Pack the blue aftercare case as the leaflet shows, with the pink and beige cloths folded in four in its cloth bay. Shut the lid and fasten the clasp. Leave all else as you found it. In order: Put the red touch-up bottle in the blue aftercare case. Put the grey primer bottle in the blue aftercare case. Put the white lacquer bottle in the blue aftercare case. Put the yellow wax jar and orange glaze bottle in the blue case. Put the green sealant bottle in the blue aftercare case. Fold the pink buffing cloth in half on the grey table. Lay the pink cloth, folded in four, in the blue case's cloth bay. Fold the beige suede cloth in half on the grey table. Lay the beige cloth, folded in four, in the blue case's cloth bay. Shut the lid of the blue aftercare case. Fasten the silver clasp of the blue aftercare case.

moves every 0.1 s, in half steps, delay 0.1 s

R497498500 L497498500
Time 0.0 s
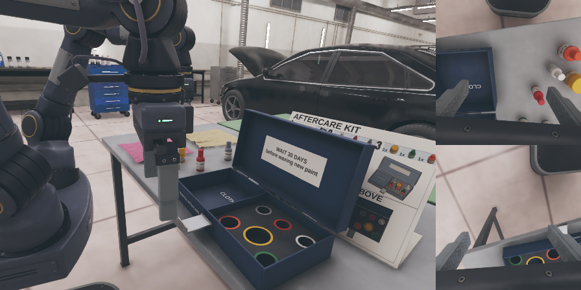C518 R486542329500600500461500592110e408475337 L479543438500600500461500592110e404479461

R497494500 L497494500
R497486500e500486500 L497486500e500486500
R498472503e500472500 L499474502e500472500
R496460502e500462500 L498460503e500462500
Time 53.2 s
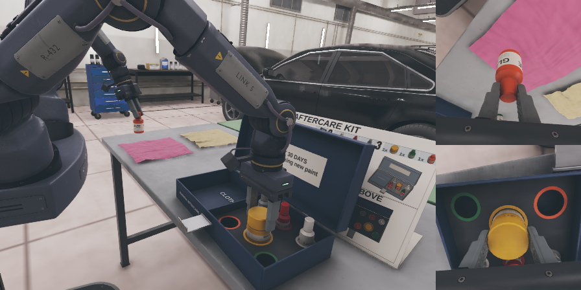C518 R531582370500600500449500586052e477476340 L427556509539591490524500597022e364440491

R498518499e508518493
R498510499e504508498
Re502502501
hold
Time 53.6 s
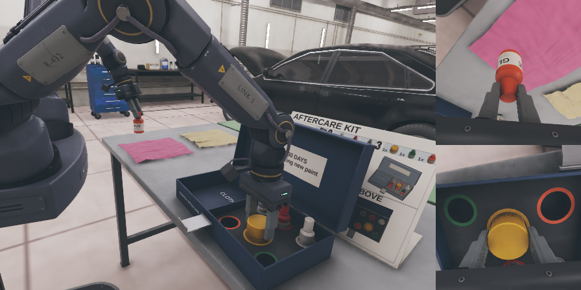C518 R531586369500600500449500586052e478478339 L427556509539591490524500597022e364440491

hold
R497500500502500501511
hold
hold
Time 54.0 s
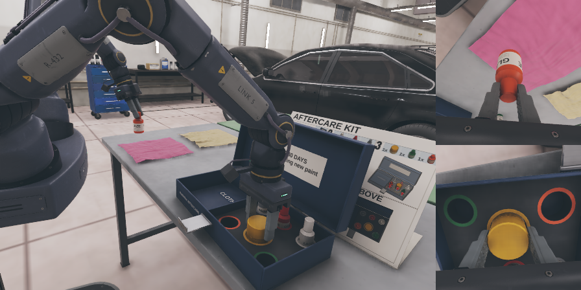C518 R531586369500600500449500586053e478478339 L427556509539591490524500597022e364440491

hold
hold
hold
R498486499 L507498488
R500470497 L518498471
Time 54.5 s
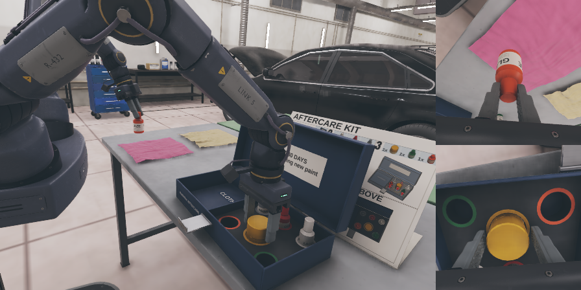C518 R531586370499600500449499586063e478478339 L427556509539591490524500597022e364440491

R502452494 L533500449
R506438487 L548500431
R514426470 L561500410
R520424452 L567500400
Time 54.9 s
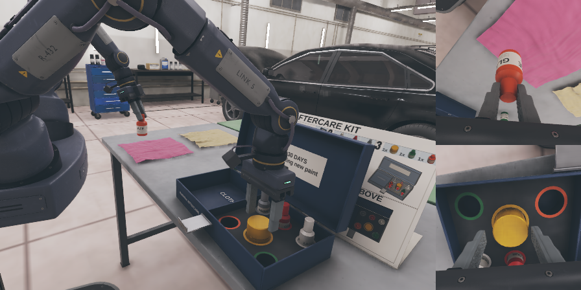C518 R532574367500600500448500586063e473472337 L436557497539592490524500597022e370440491

R527434437 L568500398
R531446425 L568498398
R531460425 L568498398
R529468431500500497500 L568498398
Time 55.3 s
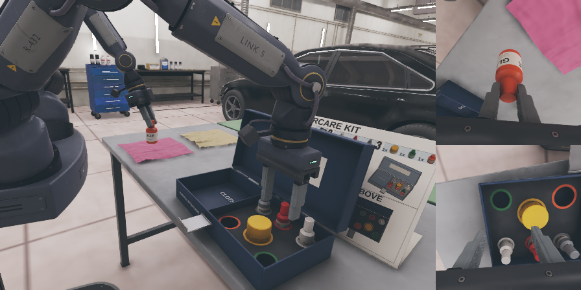C518 R539561353499600500449499586063e470470332 L451557475539592491524500597022e387438482

R521478448 L569498397
R511486467 L565500399
R505492484 L569500397
L567500400
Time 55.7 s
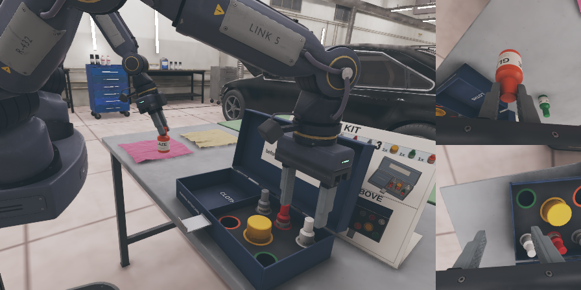C518 R543557343501600501449500586063e470472330 L467558453539592491524500597022e402440464

L568500398
L568500398e544526412
L566498401
L566498401
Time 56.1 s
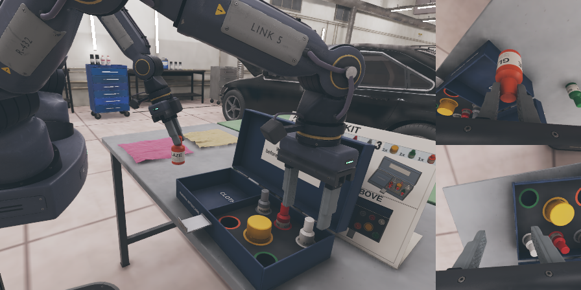C518 R544557343501600500449500586063e470472330 L483558430539592491524500597022e411445444

L567500403
L567500403
L568500398
L566500401
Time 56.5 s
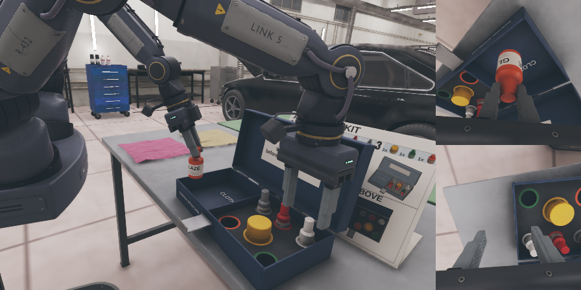C518 R544557343501600500449500586063e470471330 L498559408539592491524500597022e419455429

L566500404
L562502409
L552510421
L539522441
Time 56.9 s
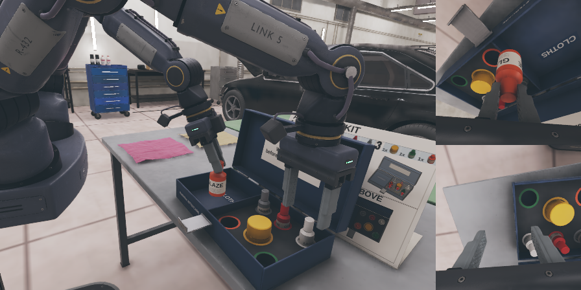C518 R544557343501600500449500586063e470471330 L512560387539592491524500597022e426470417

R496496502 L525532466
L511536486
L502528497
L499520502
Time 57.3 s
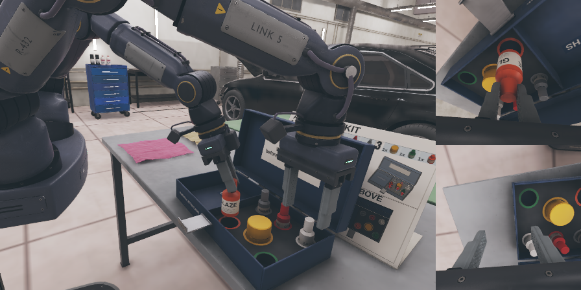C518 R544557343501600500449500586063e470471330 L517567380539592491524500597022e430478414

L499508502
hold
hold
hold
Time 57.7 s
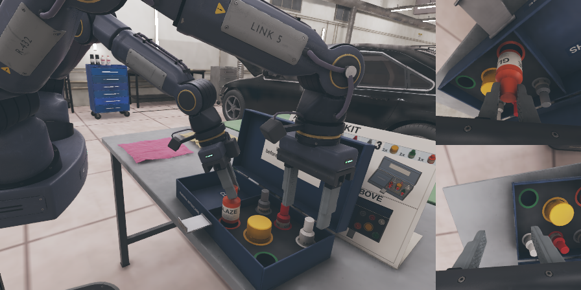C518 R544557343501600500449500586063e470471330 L517569380539591490524500597022e430479413

hold
hold
L496496505
hold
hold
L496498502
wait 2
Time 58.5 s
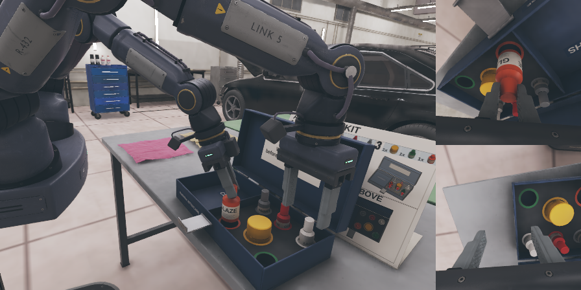C518 R544557343501600500449500586063e470471330 L517569381539591490524500597022e430478414

L496502502
L496508502
L496518502
L496528502
L496530502
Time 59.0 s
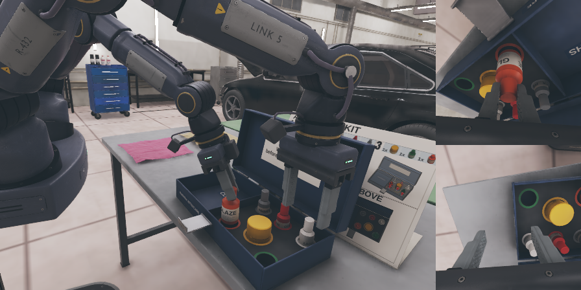C518 R544557343501600500449500586063e470471330 L517572381539591490524500597022e431480413

L499526502
L497520500
L497512500
hold
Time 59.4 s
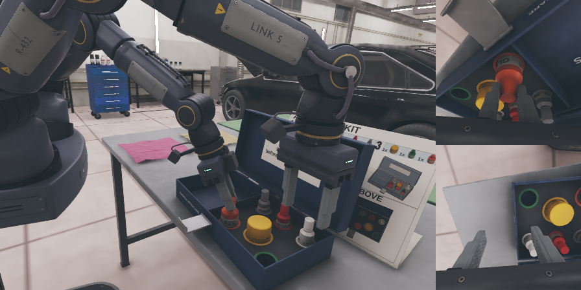C518 R544557343501600500449500586063e470471330 L517578381539591490524500597022e432483413

hold
hold
L498498503500500500514
hold
L497498500
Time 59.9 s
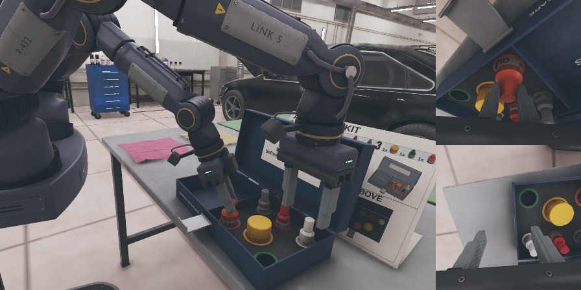C518 R544557343501600500449500586063e470471330 L517579381539591490524500597025e432483413

L497498500
hold
hold
R490500515500500500486 L497486500
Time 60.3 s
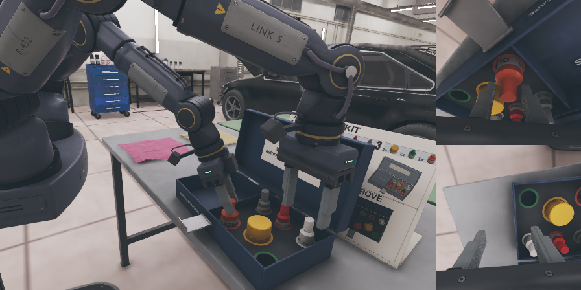C518 R544557343501600500449500586063e470471330 L517579381539592490524500597036e432483413

R478502534 L495472503500500500540
R463504560e491484508 L487458513500502500540
R448506581e490478513 L477448525502504501540
R439508600 L460452544502508504540
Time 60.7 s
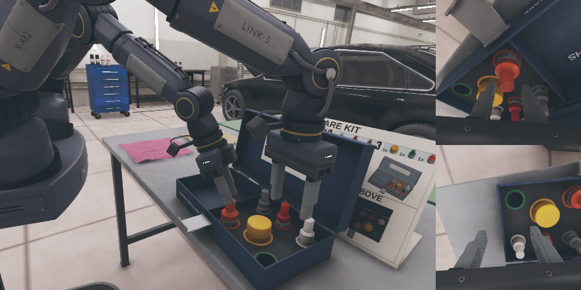C518 R537559355501600500448500586049e468467332 L515571383539592490526499597045e430476415

R434510609 L442462564503510505535e473428540
R430512613 L427472582505512507500e469426552
R432510612 L418480591505516509500e470430563
R433510610 L414484595505516509500
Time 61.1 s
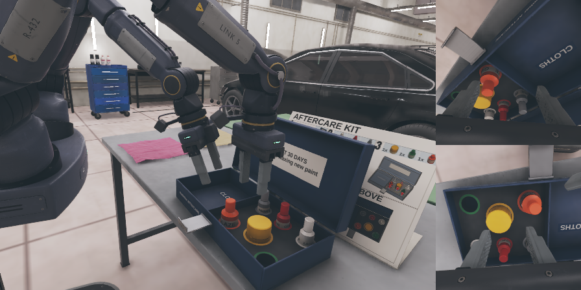C518 R522561379501600500449500586049e467462340 L500564400533594490535498594080e423460427

R433510610 L414484595505516509500
R433512610 L417486592505516509500
R434512609 L415486594507516508500
R438510601 L416484596508516509500
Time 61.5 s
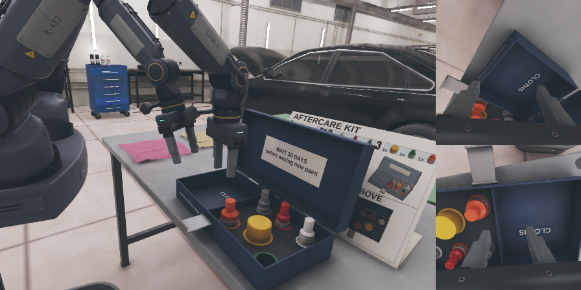C518 R508564403501600500449500586049e468460353 L482561420526596490547497588080e415448443

R443508590e513508551 L416484596507516511500
R458506566e511510537 L416486596505516509500
R473504540499498502500e506508525 L417486595505516509500
R488500518e502504514 L417484595508516509500
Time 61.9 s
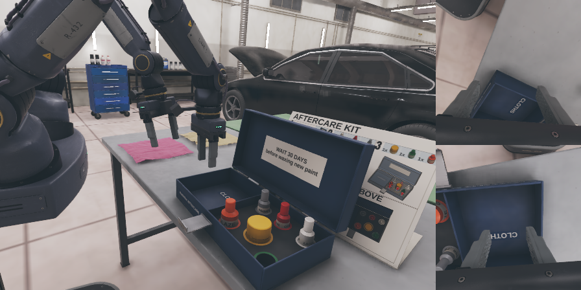C518 R499566418500600500448501586049e470461362 L464558441519598491557497582080e404440460

R495498506 L416484596508516509500
L414484595507516511500
L417484595505516509500
L416484596507516508500
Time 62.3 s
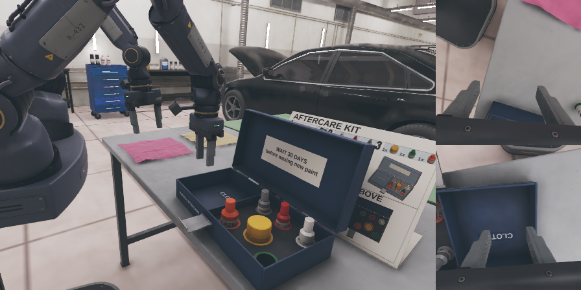C518 R499566419500600499448500585049e470461362 L446555462512599493567497574080e389437473

L414484598508516509500
L416484596507516511500
L418484593505516509500
L425486588507514508500
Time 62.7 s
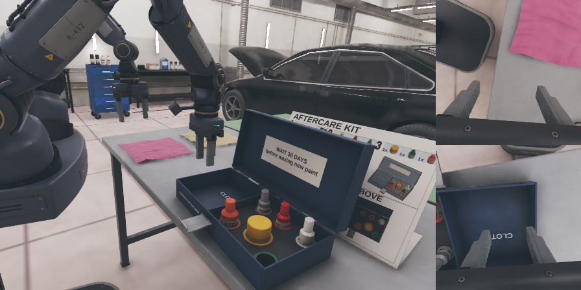C518 R499566419500600500448500585049e470461362 L428551482505600496576499565080e370436481

L433488577507512508500
L451490558505510507500
R498500499 L470492538
L485494519503502502500
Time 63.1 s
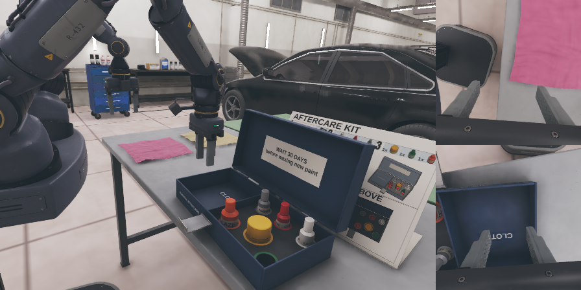C518 R499566419500600500448500585049e470461362 L416550495501600499581500559080e361437482

hold
hold
hold
hold
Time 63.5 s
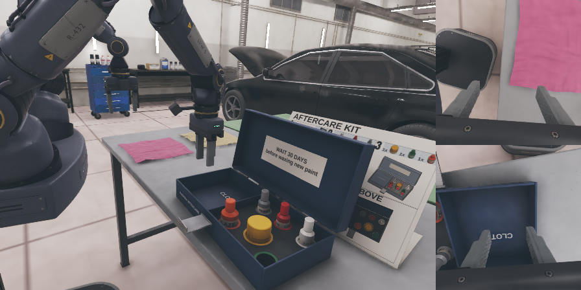C518 R499566419500600499448500585049e470461362 L416549496500600500581500559080e361437482

hold
L500500497
hold
L498500496
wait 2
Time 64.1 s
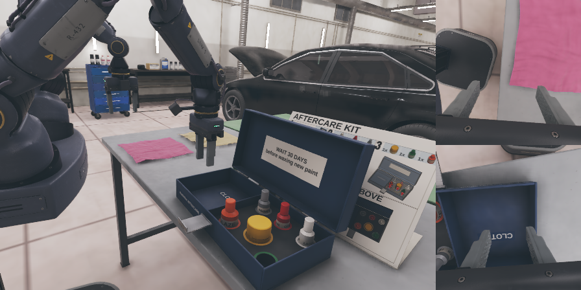C518 R499566419500600499448500585049e470461362 L416549496500600500581500559080e361437482

hold
B501503500
B505512499
L499500502 B511525498
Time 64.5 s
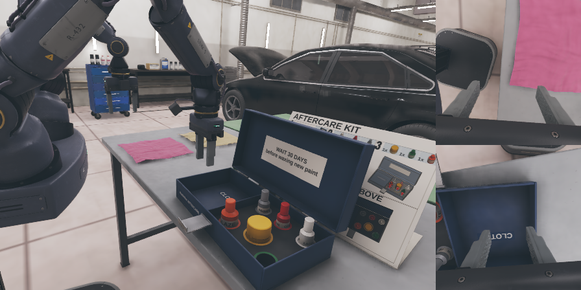C518 R499566420500600500448500585049e470461365 L416549497500600500581500559080e361437485

B517537498
R497498508500500500500 B521546498
R498498503 B523552497
B524555497
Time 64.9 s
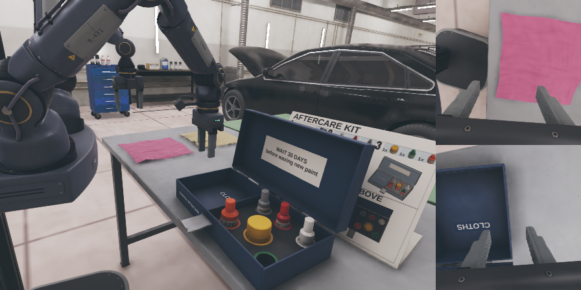C518 R499566441500600500449500586049e470461385 L418549518500600500581500558080e362437506

B523553497
B522549497
B518541498
B514531499
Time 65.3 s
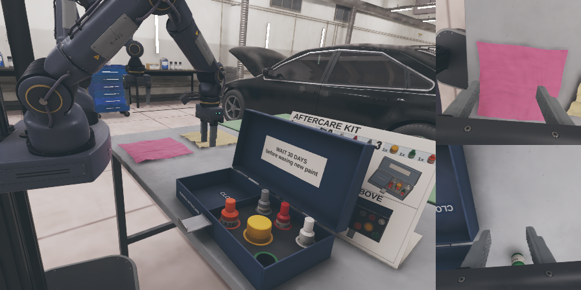C518 R500566464500600500449500586049e471461407 L419550542500600500582500557080e363437529

B508517499
hold
hold
hold
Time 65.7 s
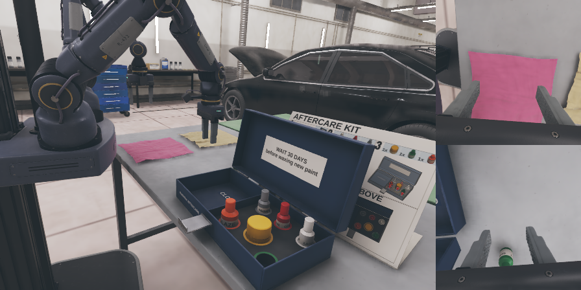C518 R500566467500600500449500586049e471461411 L419549546500600500582500557080e364437534

hold
hold
hold
hold
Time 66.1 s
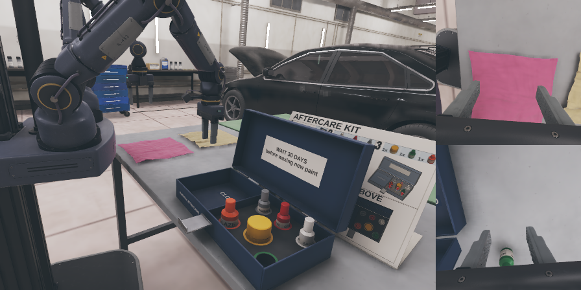C518 R500566468500600500449500586049e471461412 L419550546500600500582500557080e364437534

R513498506
R533498513
R560500524
R582500532
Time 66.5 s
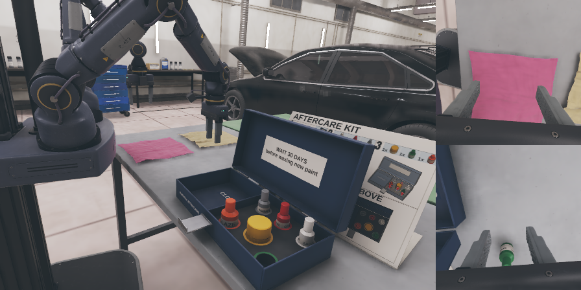C518 R508566471500600500449500586049e474465414 L419549546500600500582500557080e364437534

R594500536
R588500534
R567498528
R543498516
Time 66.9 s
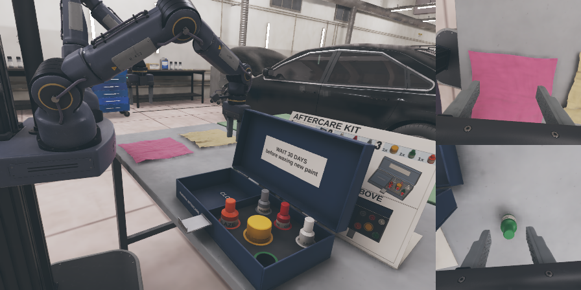C518 R526566478499600500449500586049e480476423 L420550546500600500582500557080e364437534

R519498508
R504498501
hold
hold
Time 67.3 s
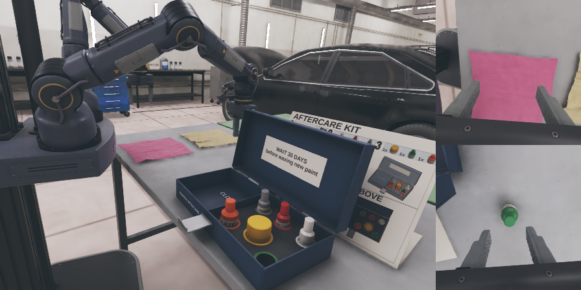C518 R529566479500600500449500586049e481478425 L419549546500600500582500557080e364437534

R498506499
R498516499
R497528500
R499536502
